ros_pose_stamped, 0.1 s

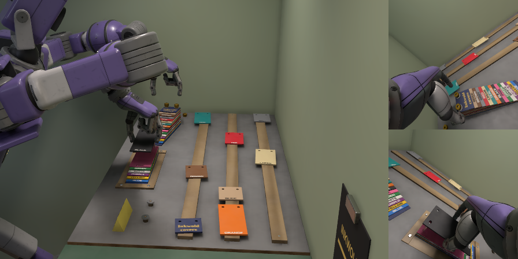R 402 12 78, 2 0 -100, 96 -29 2, 36, tips 15 10 125, 15 78 126, 6 45 63, -10 43 56. L 508 308 122, 0 0 -100, -96 27 0, 49, tips 15 -3 125, 15 -90 126, 6 -43 74, -10 -40 66. Base. Camera 286 -1202 558, 19 92 -35, 98 -21 0
right_pose: {position: {x: 0.4016, y: 0.0124, z: 0.0777}, orientation: {x: 0.804, y: 0.595, z: 0.009, w: 0.004}}
right_gripper: {position: 0.0359}
right_thumb: {thumb_x: 0.0150, thumb_y: 0.0105, thumb_z: 0.1245}
right_index: {index_x: 0.0146, index_y: 0.0783, index_z: 0.1255}
right_middle: {middle_x: 0.0065, middle_y: 0.0445, middle_z: 0.0629}
right_ring: {ring_x: -0.0104, ring_y: 0.0433, ring_z: 0.0558}
left_pose: {position: {x: 0.5076, y: 0.3077, z: 0.1225}, orientation: {x: 0.603, y: -0.798, z: 0.003, w: 0.000}}
left_gripper: {position: 0.0486}
left_thumb: {thumb_x: 0.0146, thumb_y: -0.0032, thumb_z: 0.1245}
left_index: {index_x: 0.0147, index_y: -0.0901, index_z: 0.1255}
left_middle: {middle_x: 0.0060, middle_y: -0.0435, middle_z: 0.0743}
left_ring: {ring_x: -0.0101, ring_y: -0.0401, ring_z: 0.0658}
base: {forward: 0.0000, left: 0.0000, turn_left: 0.000}

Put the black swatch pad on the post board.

right_pose: {position: {x: 0.4004, y: 0.0116, z: 0.0737}, orientation: {x: 0.804, y: 0.595, z: 0.008, w: 0.003}}
right_gripper: {position: 0.0213}
right_thumb: {thumb_x: 0.0154, thumb_y: 0.0248, thumb_z: 0.1235}
right_index: {index_x: 0.0155, index_y: 0.0646, index_z: 0.1231}
right_middle: {middle_x: 0.0065, middle_y: 0.0446, middle_z: 0.0629}
right_ring: {ring_x: -0.0104, ring_y: 0.0434, ring_z: 0.0557}
left_pose: {position: {x: 0.5075, y: 0.3078, z: 0.1224}, orientation: {x: 0.603, y: -0.798, z: 0.003, w: 0.000}}
left_gripper: {position: 0.0492}
left_thumb: {thumb_x: 0.0147, thumb_y: -0.0033, thumb_z: 0.1246}
left_index: {index_x: 0.0147, index_y: -0.0905, index_z: 0.1255}
left_middle: {middle_x: 0.0060, middle_y: -0.0435, middle_z: 0.0737}
left_ring: {ring_x: -0.0102, ring_y: -0.0401, ring_z: 0.0650}
base: {forward: -0.0001, left: 0.0000, turn_left: 0.000}
